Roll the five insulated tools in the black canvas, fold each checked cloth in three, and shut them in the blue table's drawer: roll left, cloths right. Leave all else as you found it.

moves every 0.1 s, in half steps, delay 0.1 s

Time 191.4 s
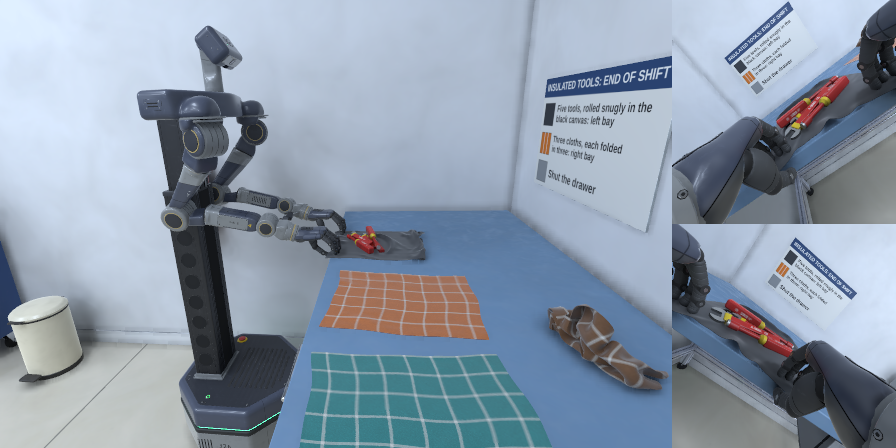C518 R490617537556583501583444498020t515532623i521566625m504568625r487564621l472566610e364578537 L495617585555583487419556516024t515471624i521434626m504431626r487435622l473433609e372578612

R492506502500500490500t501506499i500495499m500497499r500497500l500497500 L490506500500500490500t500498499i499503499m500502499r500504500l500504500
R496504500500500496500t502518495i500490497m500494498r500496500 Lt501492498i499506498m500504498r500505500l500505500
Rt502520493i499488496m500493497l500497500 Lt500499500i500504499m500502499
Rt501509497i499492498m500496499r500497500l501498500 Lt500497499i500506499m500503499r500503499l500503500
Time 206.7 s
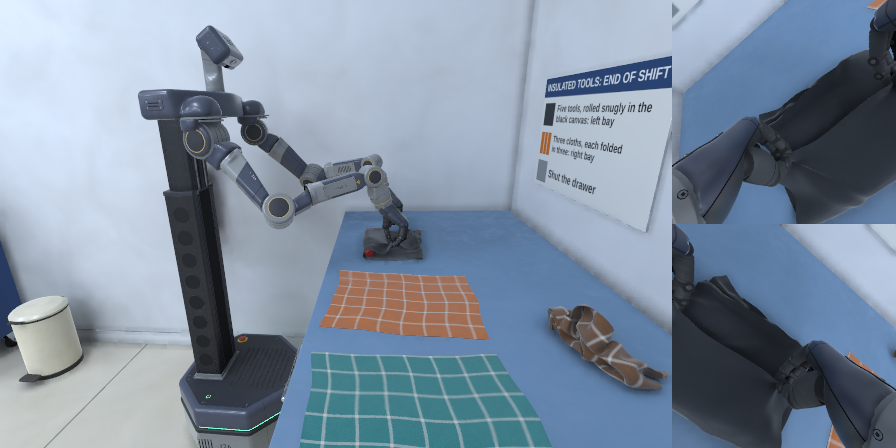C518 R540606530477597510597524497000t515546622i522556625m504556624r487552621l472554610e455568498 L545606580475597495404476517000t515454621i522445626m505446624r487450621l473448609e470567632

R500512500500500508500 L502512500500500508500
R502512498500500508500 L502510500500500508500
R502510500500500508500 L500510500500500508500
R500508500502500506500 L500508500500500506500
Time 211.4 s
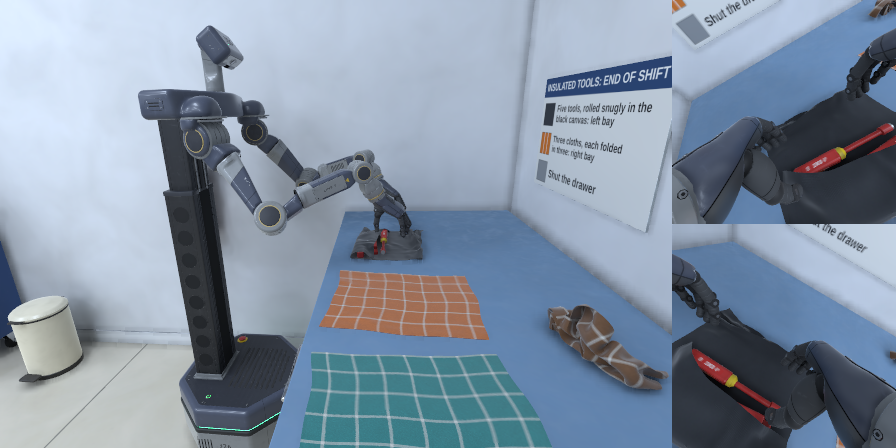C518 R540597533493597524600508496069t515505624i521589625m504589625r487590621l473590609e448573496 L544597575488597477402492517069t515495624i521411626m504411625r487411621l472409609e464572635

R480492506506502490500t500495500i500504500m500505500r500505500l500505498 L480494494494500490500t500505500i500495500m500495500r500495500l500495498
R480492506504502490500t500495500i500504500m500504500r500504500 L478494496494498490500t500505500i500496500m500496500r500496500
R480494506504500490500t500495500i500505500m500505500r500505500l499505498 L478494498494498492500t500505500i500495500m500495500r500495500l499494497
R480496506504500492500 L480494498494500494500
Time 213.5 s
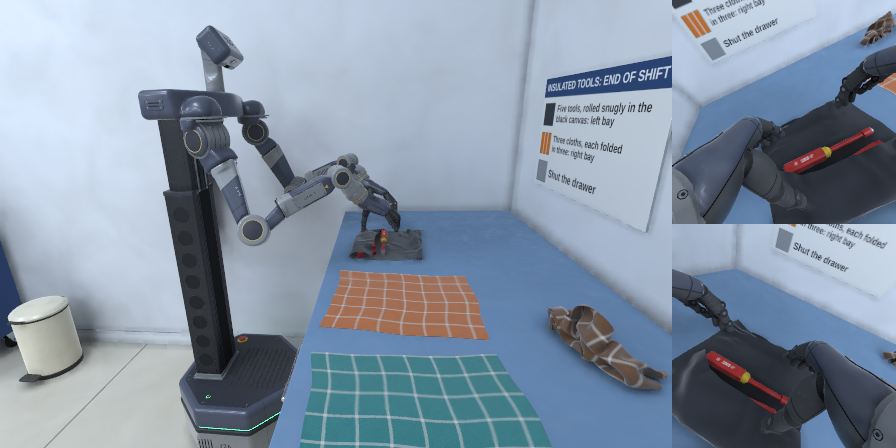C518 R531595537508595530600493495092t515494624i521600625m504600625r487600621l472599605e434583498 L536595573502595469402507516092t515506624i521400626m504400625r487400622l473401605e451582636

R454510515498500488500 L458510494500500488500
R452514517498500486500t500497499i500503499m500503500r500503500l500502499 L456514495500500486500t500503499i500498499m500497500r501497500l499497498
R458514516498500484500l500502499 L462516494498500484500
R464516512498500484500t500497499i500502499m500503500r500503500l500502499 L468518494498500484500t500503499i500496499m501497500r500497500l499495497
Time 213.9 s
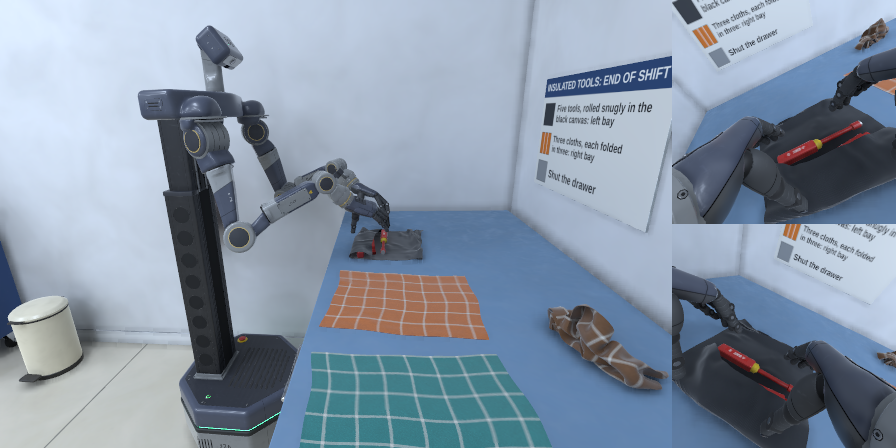C518 R522597540517594529599484495096t515490624i521603625m504603625r487604622l472602603e422589503 L528597572511594469403516516096t515509624i521399626m503397625r487396622l472401605e439587634

R476520508496500486500 L478520496500500486500
R484522504496502486500i500501500 L486520498500500486500m500498500
R492526502498500488500i500501500 L492526500500500486500i500497499
R496530500500500488500 L494530500500500488500
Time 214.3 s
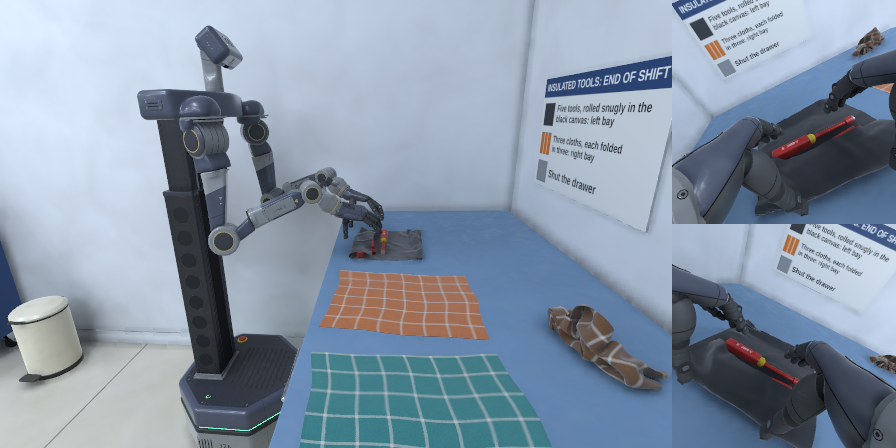C518 R517601542528592526596473495096t515487623i521606624m504606625r487607621l472604602e408592510 L523601571521592468405527516096t515512623i521396625m504394626r487393622l472399604e425591630

R498530500500500490500 L496530500500500490500
R498526500498500492500 L500526500498500492500
R502516498 L504516500
R508508498500500500500 L508508500500500500500
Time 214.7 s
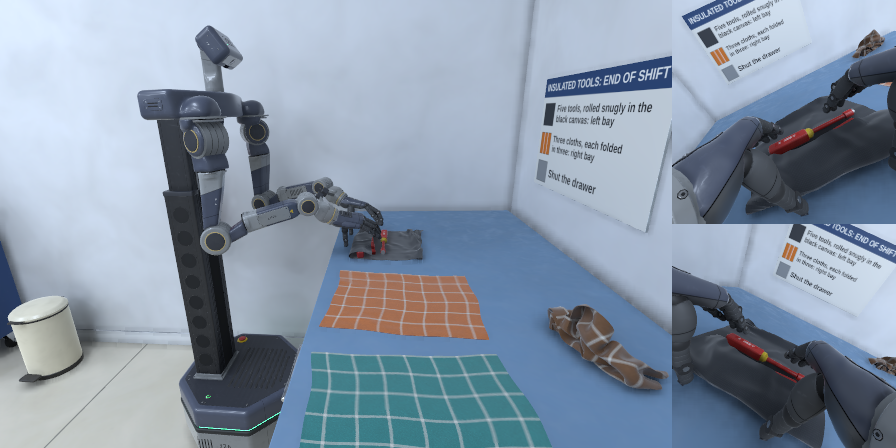C518 R517607542534590525594466495096t515487623i521606624m504606625r487607621l472604602e402592514 L523607571528590467408535516096t515512623i521394624m504394626r487393622l472399604e417592626

R516502498502500502500 L514502498502500502500
R518502500502500504500 L518502496500500504500
R518502498500500506500 L518502498500500506500
R516502498500500506500 L516502500500500506500
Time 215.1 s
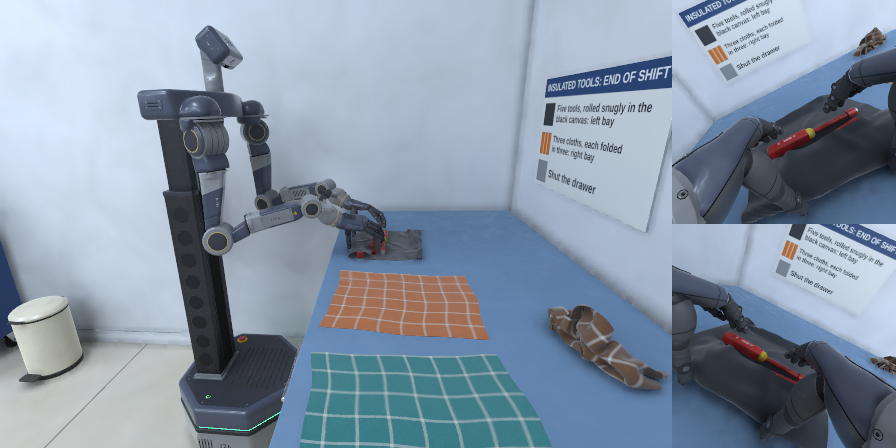C518 R521609541533591526594467495096t515487623i521606624m504606625r487607621l472604602e405592512 L526609571527591467407533516096t515512623i521394624m504394626r487393622l472399604e421592628

R514502500500500506500e532494476 L514500498500500506500e538492518
R514502500500500508500 L514502498502500508500
R514502498502500508500 L514502500502498508500
R514502498502500508500 L514502498500500508500
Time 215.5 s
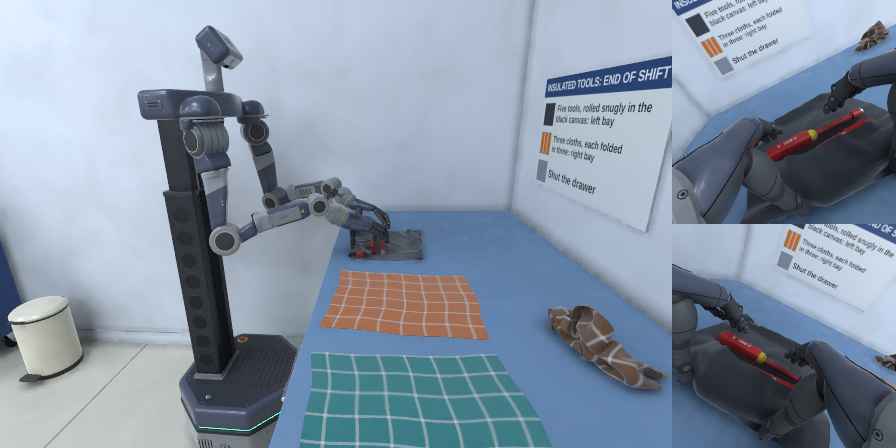C518 R524610541528592526596472495096t515487623i521606624m504606625r487607621l472604602e412591507 L530610570522592468405528516096t515513623i521394624m504394626r487393622l472399604e429590632

R512502498500500508500t501502501 L514502500500500508500
R510502500500500510500 L512504500502500510500t501499501
R510504500502500514500 L510504498502500514500
R510506498502500516500 L510506500502500516500t501498501
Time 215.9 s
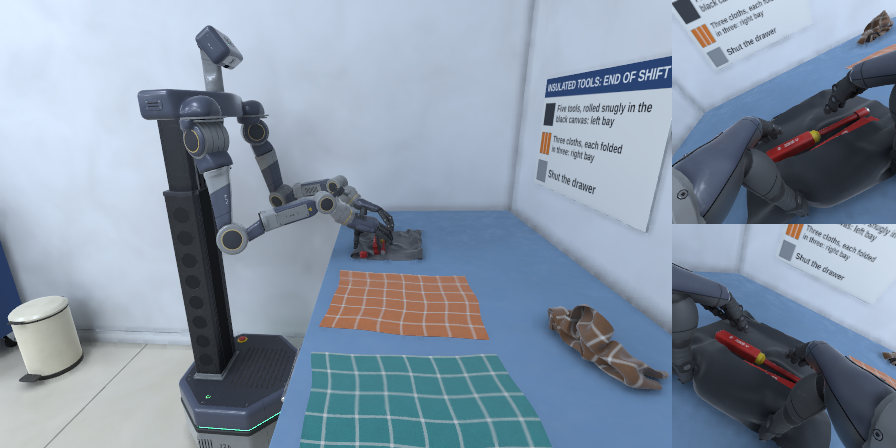C518 R527611541522594527598479495096t515487623i521606624m504606625r487607621l472604602e418590504 L533611570516594469404521516096t515513623i521394624m504394626r487393622l472399604e436588633

R510508498502500516500t500502501 L508506500500500516500
R506508500502500514500 L506506500500500514500t500498501
R504504500500500510500 L504504500502500510500
R502502500500500506500 L500502500502500506500
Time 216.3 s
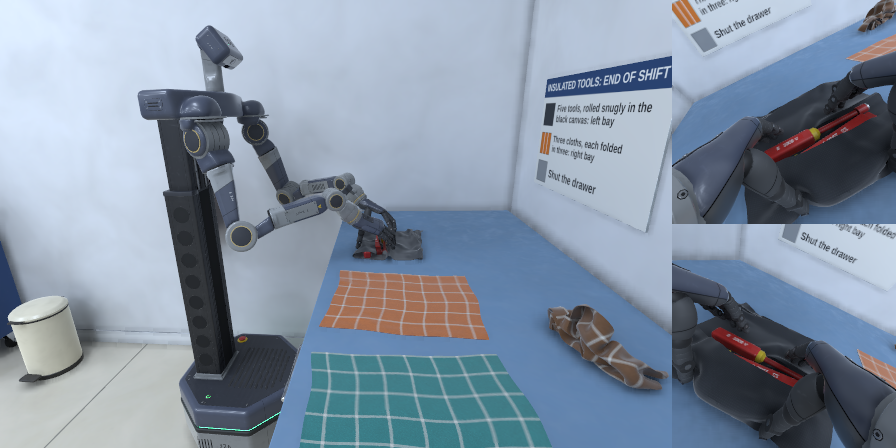C518 R529613541510595529599491495096t516488623i521606624m504606625r487607621l472604602e426587501 L534612570504595470402509516096t516512623i521394624m504394626r487393622l472398604e444585634

hold
L498500500
hold
hold
R498498500500500498500
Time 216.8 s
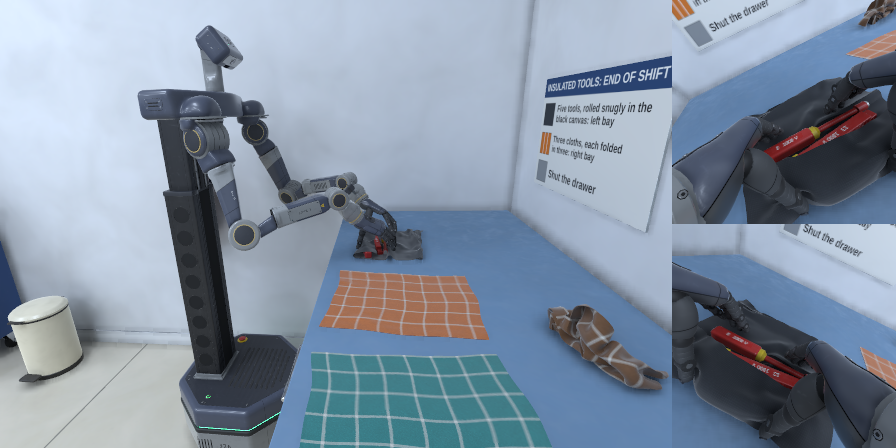C518 R529613541507596529600494495096t515488623i521606624m504606625r487607621l472604602e427586500 L535613570501596471402506516096t515512623i521394624m504394626r487393622l472398604e446584634

R498496500500500494500
R496494500498500490500
R494492500498500488500t499502500
R494492502498500486500 Lt499500500
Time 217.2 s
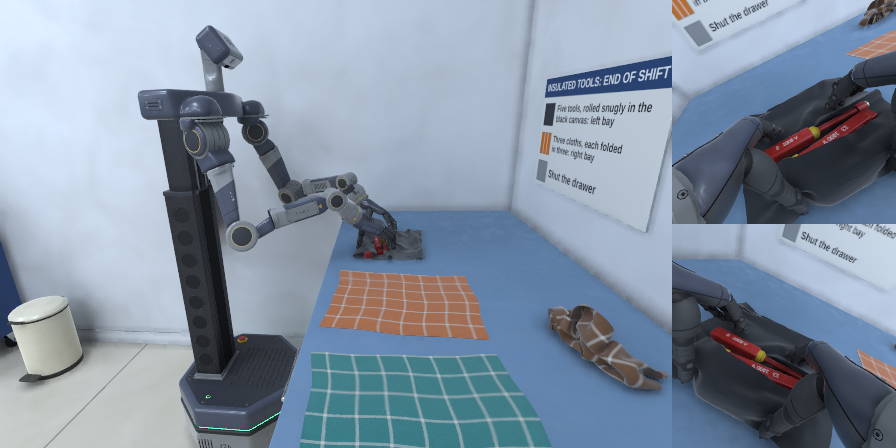C518 R529612540512595528599489495096t515488623i521606624m504606625r487607621l472604602e425587501 L535613570501596471402506516096t515512623i521394624m504394626r487393622l472398604e446584634

R492494502498500484500t500499500
R492494500500500486500 Lt500501500
R492496500500500490500
R490498502
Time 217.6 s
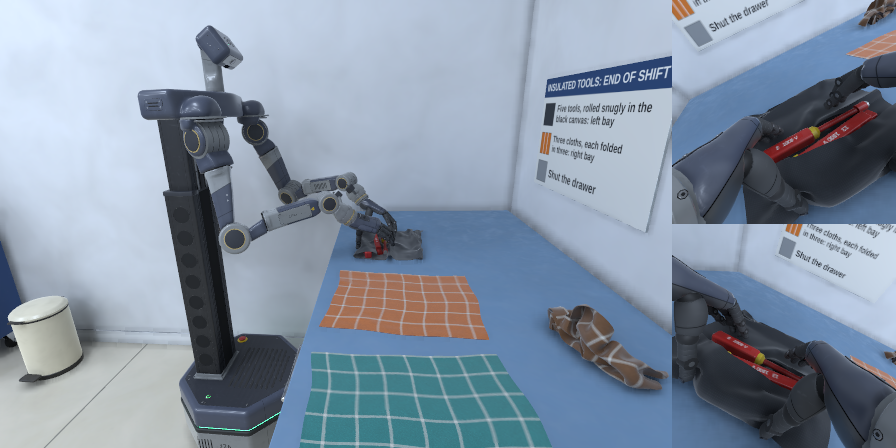C518 R528611541522594527598478495096t515488623i521606624m504606625r487607621l472604602e419589503 L535613570501596471402506516096t515512623i521394624m504394626r487393622l472398604e446584634

R486498502500500498500
R484498500
R484498502500500498500
R484500502
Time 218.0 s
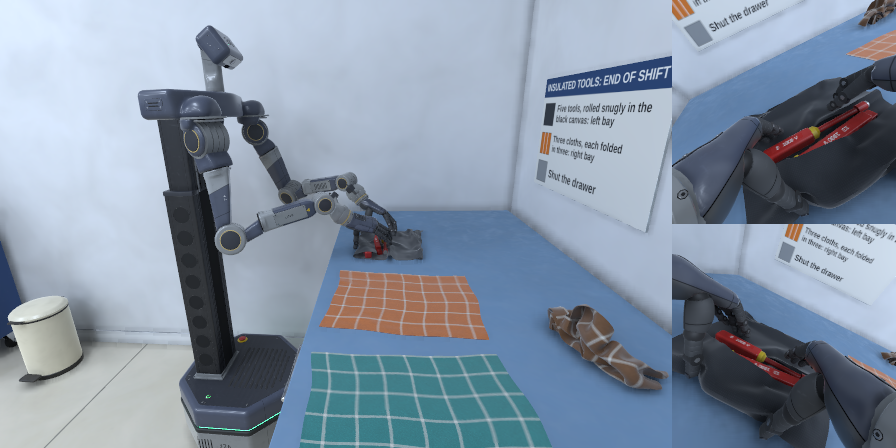C518 R525611541524593527597477495096t515488623i521606624m504606625r487607621l472604602e416590505 L535613570501596471402506516096t515513623i521394624m504394626r487393622l472398604e446584634

R484498502
R488498502
R492500500
hold
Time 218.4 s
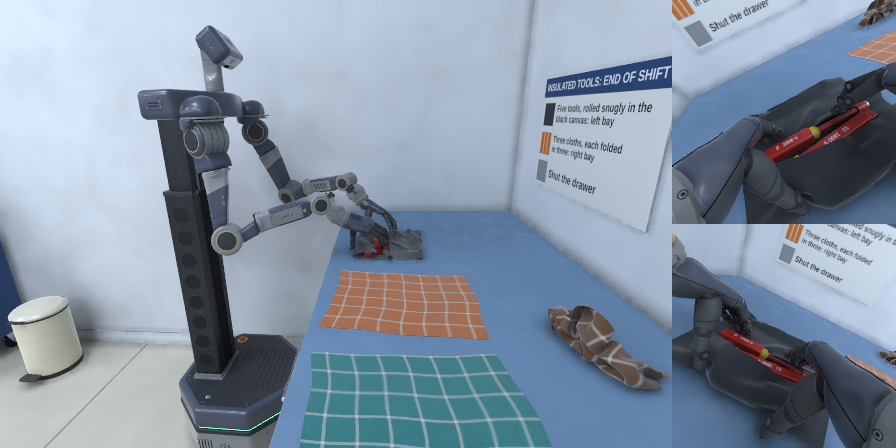C518 R523611541524593527597476495096t515488623i521606624m504606625r487607621l472604602e413591507 L535613570501596471402506516096t515513623i521394624m504394626r487393622l472398604e446584634

hold
R498498500
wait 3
R500500500
R500502500500500504500
R504502500500500508500
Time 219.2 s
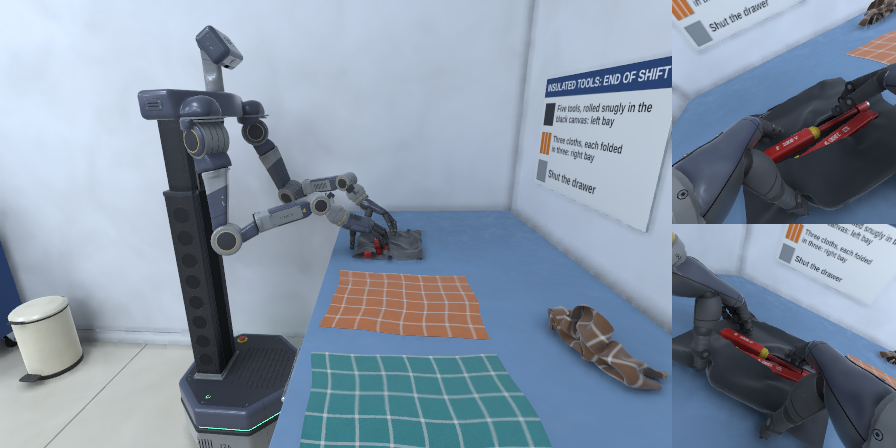C518 R523611541524593527597477495096t515488623i521606624m504606625r487607621l472604602e412591507 L535613570501596471402506516096t515513623i521394624m504394626r487393622l472398604e446584634

R506502500500500510500
R508504500502500512500
R510504498502500512500
R512504498500500512500
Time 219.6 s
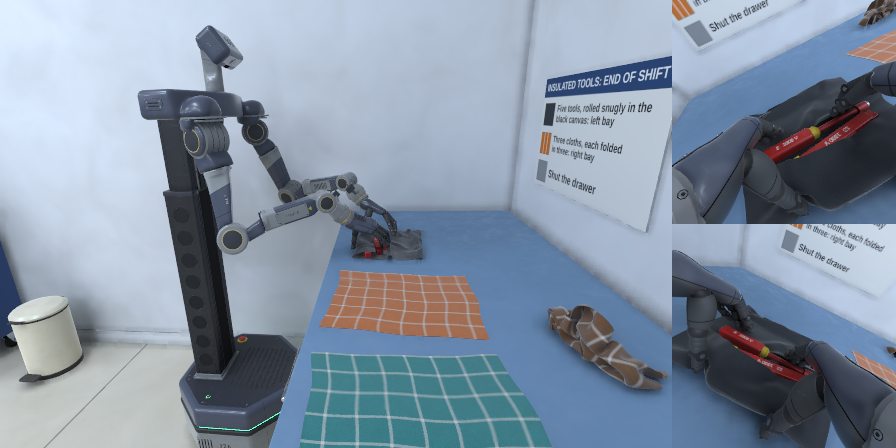C518 R524612541516595528599485495096t515488623i521606624m504606625r487607621l472604602e417590504 L535613570501596471402506516096t515513623i521394624m504394626r487393622l472398604e446584634

R512504498500500510500
R512502498502500508500 Lt500499500
R512500498502500506500
R510500500500500504500
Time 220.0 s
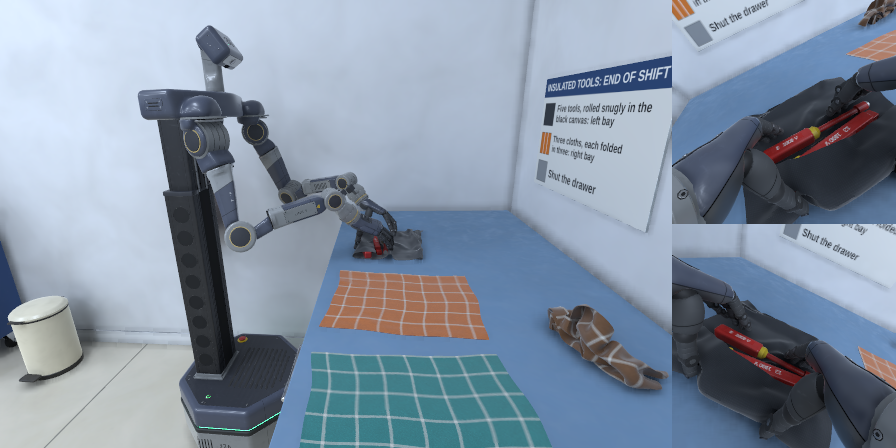C518 R527613541509595529600492495096t515488623i521606624m504606625r487607621l472604602e424588502 L535613570501596471402506516096t515512623i521394624m504394626r487393622l472398604e446584634

R508500500
R506500498
R504500500500500502500
hold
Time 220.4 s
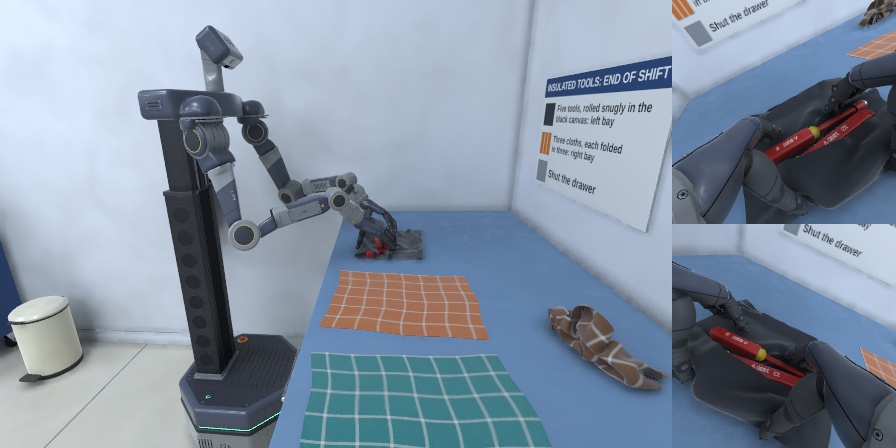C518 R529613540507596529600494495096t515487623i521606624m504606625r487607621l472604602e427586501 L534613570501596471402506516096t515512623i521394624m504394626r487393622l472398604e446584634

hold
hold
Ri500499500r500498500 Li500501500m500501499l500498499
Rt500502501r500499500 Lm500501499
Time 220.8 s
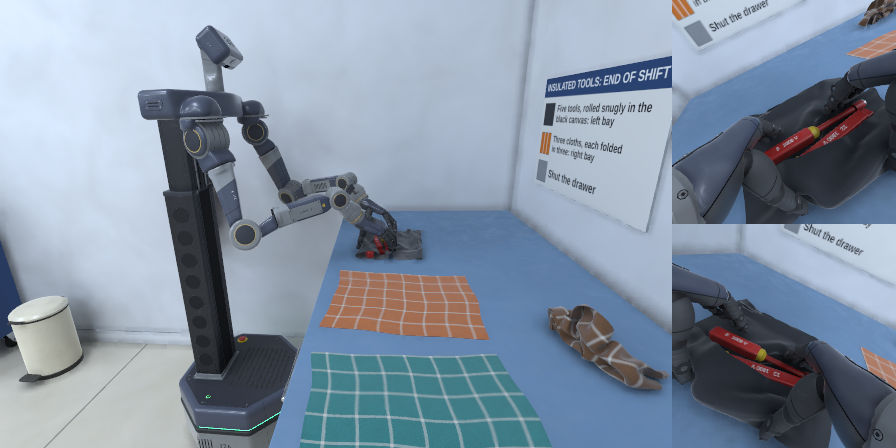C518 R529613541507596529600495495096t515487623i521606624m504606625r487607621l472604602e428586500 L535613570501596471402506516096t515512623i521394624m504394625r487393622l472398604e446584634

Lm500501500
hold
Rt501503501
hold
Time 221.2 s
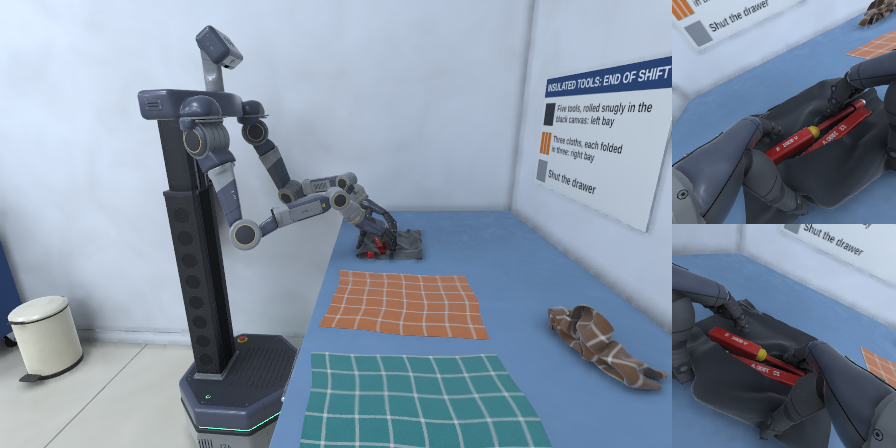C518 R529613541507596529600495495096t515487623i521601626m504606625r487606622l472604602e428586500 L535613570501596471402506516096t515512623i521395624m504395625r487393622l472396603e446584634

hold
hold
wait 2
Rt500501500
hold
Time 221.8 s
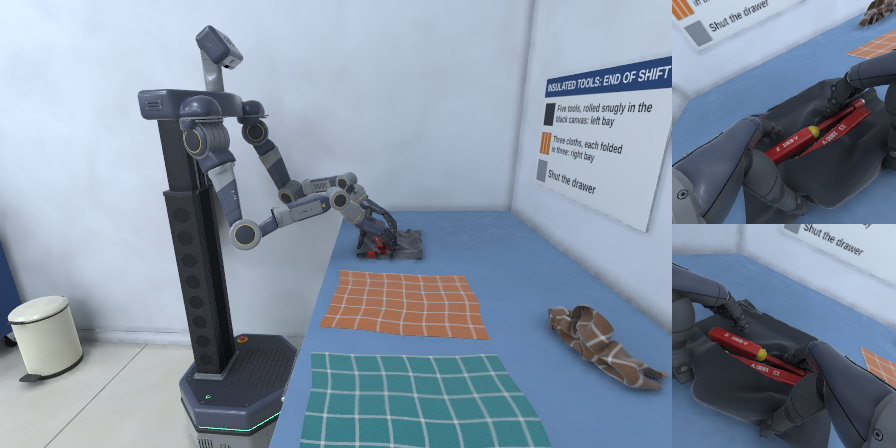C518 R529613541507596529600495495096t515490624i521601626m504606625r487606622l472604602e428586500 L535613570501596471402506516096t515512623i521395624m504395625r487393622l472396603e446584634

hold
Rt500499500
Rt500498500
hold
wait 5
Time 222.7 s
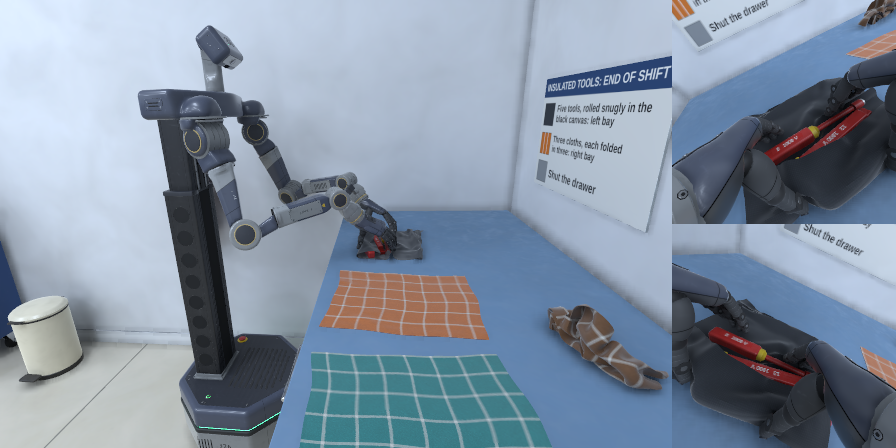C518 R529613541507596529600495495096t515488623i521601626m504606625r487606622l472604602e428586500 L535613570501596471402506516096t515512623i521395624m504395625r487393622l472396603e446584634

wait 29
Rt500502501i500503499m500498500r500499500l500499501 Lt500498501i500501501m500501500r500502500l500501501
L496498500
R498498500500500498500t500504501i500501500m500496500r500497500l500497502 Lt500496501i500503501m500503500r500504500l500502501
Rt500507502i500499500m500498500r500493500l500495503 Li500503501m500503500
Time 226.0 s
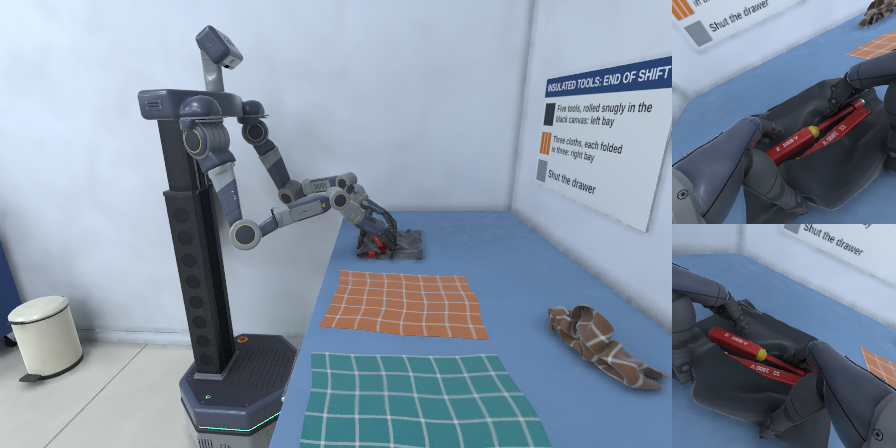C518 R529613541507596529600495495096t515488623i521601626m504605625r487605622l472603603e428586500 L534613570501596471402506516096t515511623i521396625m504395625r487395622l472397603e445585634

Rt500515503i500494501m500496500r500493500l500495502 L496500500t500495501i500504500m500505500r500504500
Rt500522504i500489502m500493501r500495500l500496502 Lt500493502i500504501m500501501r500506500l500505502
R498498500t500520503i500490501l500502499 L496498500t500498500i500500499m500501500r500502500l500502501
Rt500518502i500491501m500495500r501496501l500503499 Lt500498500i500501500m500501500r500505500l500501501
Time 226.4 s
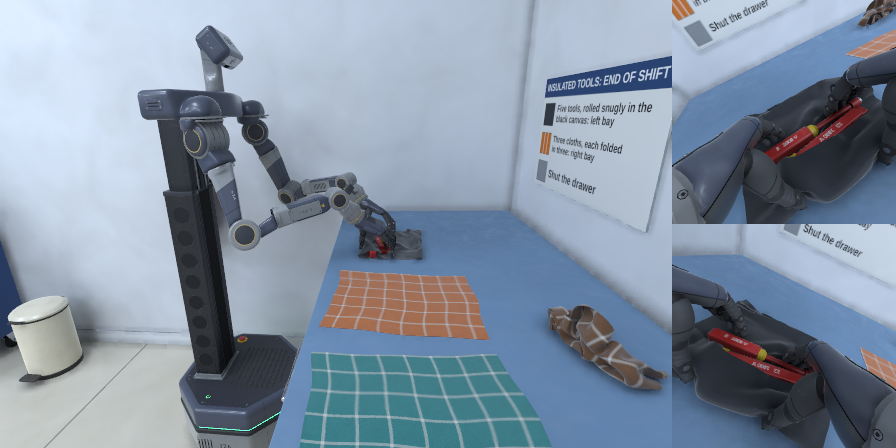C518 R529613541507596529600494495085t515498626i521597626m504599625r487599621l472598605e428586501 L534613570501596471402506516090t515506625i521401626m504400625r487401622l472400604e445585634

Rl500501500 L496498502t500494501i500503501m500503500l500503502
R498500500500500498500i500492501 L496498502500500498500t500497500i500505500m500504500r500503500l500501500
R498498500i500491501r500498500 L496498500t500498500i500503500m500505500r500503500l500503502
Rm500496500l500501500 Lt500500499i500502499m500505500l500503501
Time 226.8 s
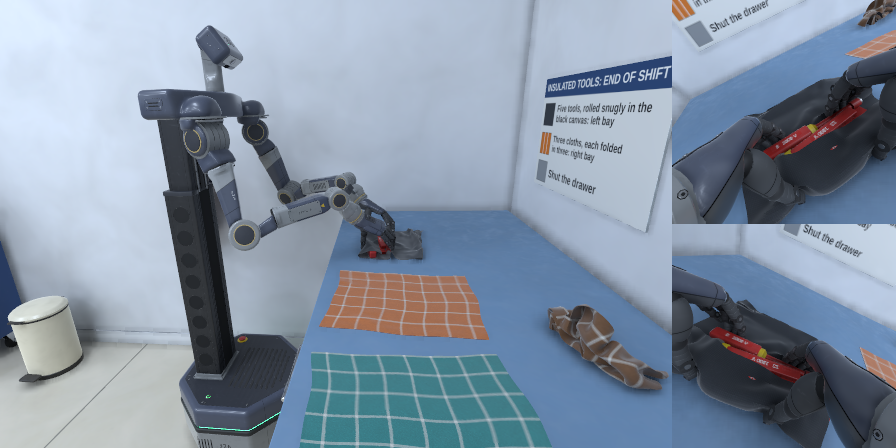C518 R529613540508596529600493495079t515503627i521596626m504597626r488597622l472600605e427586501 L533613570502596471402507516082t515500625i521404626m504402626r487405622l472403606e444585634

Lt500498500i500503500m500505500r500504500l500504502
Rr500498500 L496500500t500498500i500504500m500505500r500503500
R498498500500500498500r500497500l500498501 Lt500497500i500499500m500505500r500505500l500504502
L496498500500500498500i500499500m500505500
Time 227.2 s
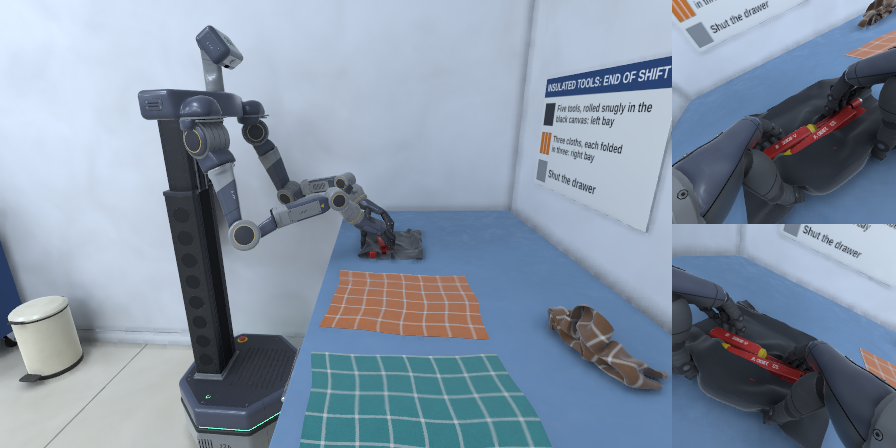C518 R529613540508595529600493495079t515502627i521595626m504597626r487597622l472599605e427586501 L533613570502596471402507516077t515499625i521407626m504409625r488409621l473408608e444585634

Rl500498501 Lt500492500m500499500r500505500l500505501
L496500500t500498500i500503500m500501500r500502500l500501500
R500498500500502498500 Lt501492500i500507500m500504499l499499499
Lt502486500i500510500m500507499r500502500l499498499
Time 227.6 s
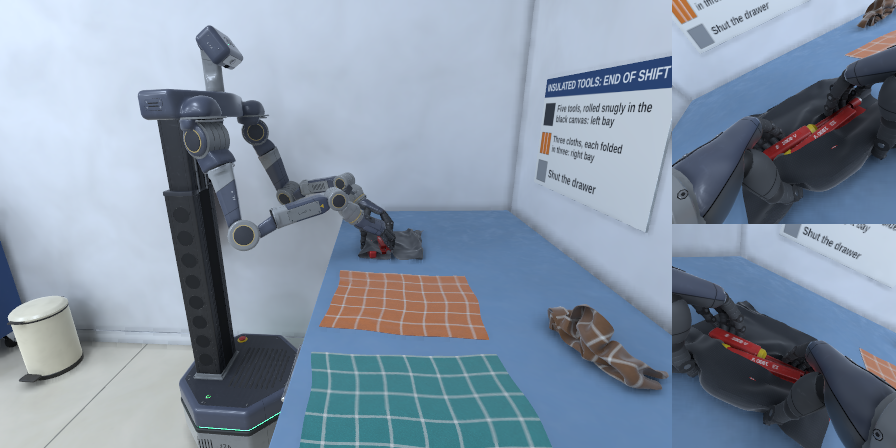C518 R529613540508595529600493495079t515502626i521595626m504597626r487597621l472597606e427587501 L533613570503596471402508516072t514495625i521407626m504409626r487413622l473415610e443585634

Rt501515501 Ll499498499
L496498500498500498500t503483499i500512500m500508500r500503500l499500499
Lt503483498i500513500m500508500r500503500l499501499
Rt502516501 Lt503483498i500514500m500509500r500503500l499501498
